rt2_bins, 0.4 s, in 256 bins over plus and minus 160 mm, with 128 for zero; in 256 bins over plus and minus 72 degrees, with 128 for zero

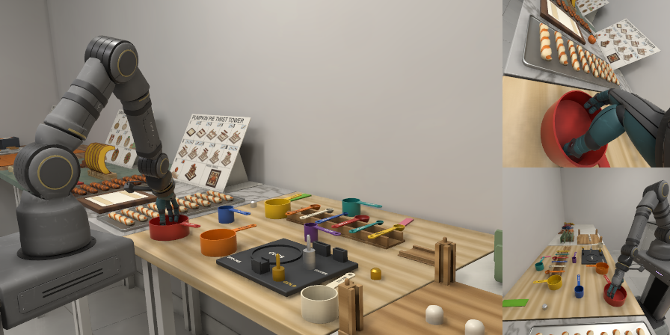R 469 121 36, 0 1 -100, 88 47 0, 67, tips 13 -1 105, 18 79 105, 3 79 105. Base. Camera -470 -929 444, 77 61 -19, 61 -79 -6

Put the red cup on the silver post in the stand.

0 128 128 126 128 128 128 0 128 119 127 128 138 127 128 139 128 128 128 128
